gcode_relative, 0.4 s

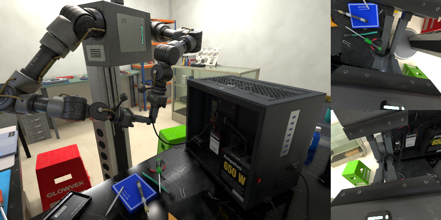R 325 -198 1013, 54 76 -37, 82 -58 0, 10. L 340 -178 1010, -16 -21 -96, -81 58 0, 20. Base. Camera 730 -763 1321, -45 82 -36, 88 47 -2

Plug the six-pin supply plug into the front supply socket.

T1 G91 G1 X0.0 Y0.0 Z0.0 A0.0 B0.0 C0.0 S0.0
T2 G91 G1 X0.9 Y5.0 Z17.8 A0.2 B0.0 C0.5 S19.9
